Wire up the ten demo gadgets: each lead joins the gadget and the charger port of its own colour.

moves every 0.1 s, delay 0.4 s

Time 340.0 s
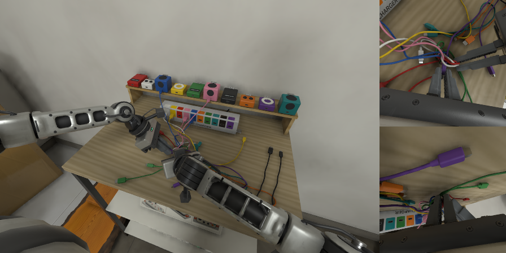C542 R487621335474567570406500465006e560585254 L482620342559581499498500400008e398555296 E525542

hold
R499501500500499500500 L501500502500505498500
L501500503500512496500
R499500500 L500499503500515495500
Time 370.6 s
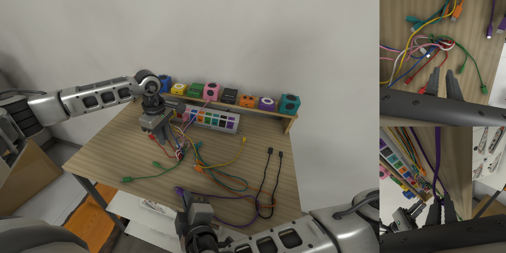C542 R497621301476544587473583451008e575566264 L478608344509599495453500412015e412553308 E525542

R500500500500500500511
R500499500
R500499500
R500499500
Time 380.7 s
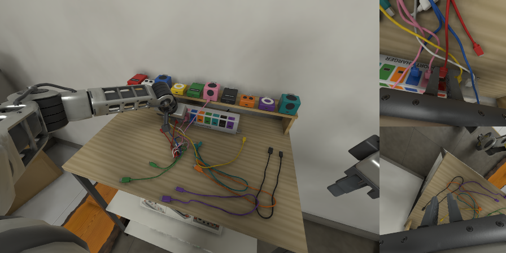C542 R575581286492598516411500455019e624536221 L487616383516587547405500532015e423553314 E525542

L504500510
L505500513
L505500512
L505500512
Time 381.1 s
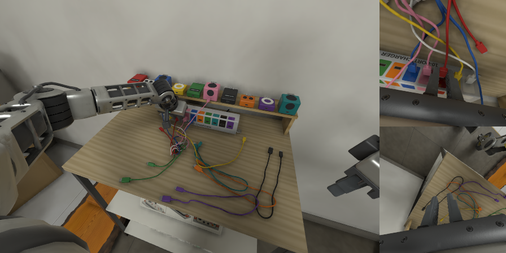C542 R575581286492598516411500455019e624536221 L487616386516587546405500532015e425553315 E525542

hold
hold
hold
L502500506
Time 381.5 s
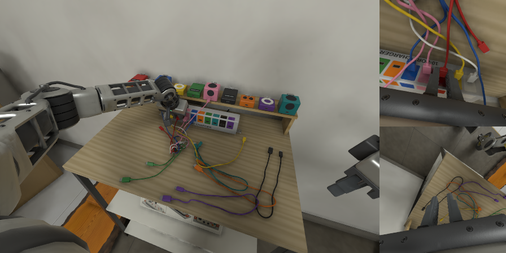C542 R575580286492598516411500455019e624536222 L488616388515588545405500532015e428553317 E525542

L500500501
L500500499
L500499499
hold
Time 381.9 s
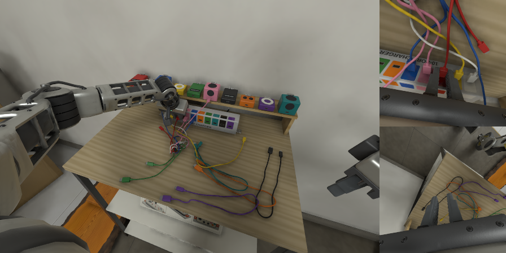C542 R575580286492598516411500455019e624536221 L488616387515588545405500532015e427553316 E525542

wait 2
L500499500500500500510
L501499501
L500498500
L499496498
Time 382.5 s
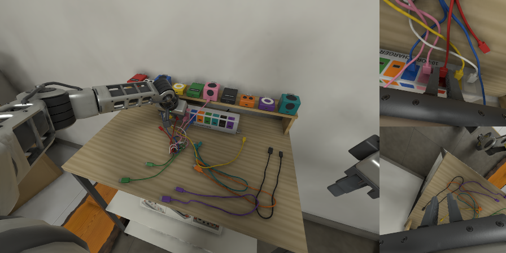C542 R575581286492598516411500455019e624536221 L487616387516587547405500532015e425553315 E525542

L497489494
L496482489
L493473481
L491467473
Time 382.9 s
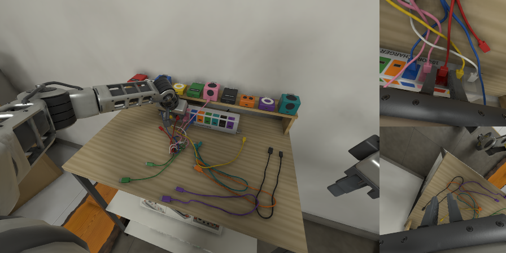C542 R575581286492598516411500455019e624536221 L487615387516587546405500532025e425553315 E525542

L489466467
L488470463
L486475461
L486478459
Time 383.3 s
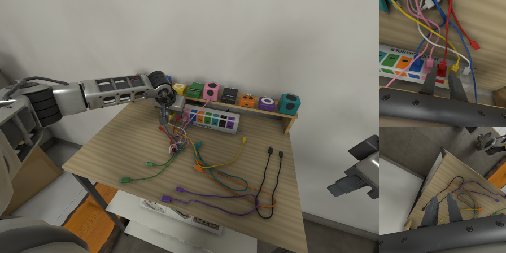C542 R575581286492598516411500455019e624536221 L485604379516587547405500532025e417548313 E525542

L485481457
L485485456
L486489459
L488491465
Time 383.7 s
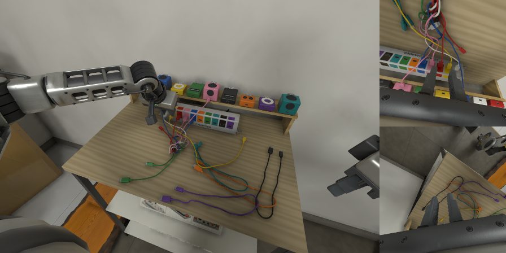C542 R575581286492598516411500455019e624536221 L479592362516587547405500532025e405542306 E525542

L492494474
L495497483
L497499492
hold
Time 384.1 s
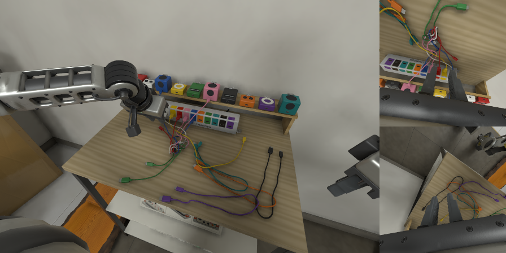C542 R575581286492598516411500455019e624536221 L473587345516587547405500531025e396538298 E525542

L500500500
hold
B500500499
B500500491
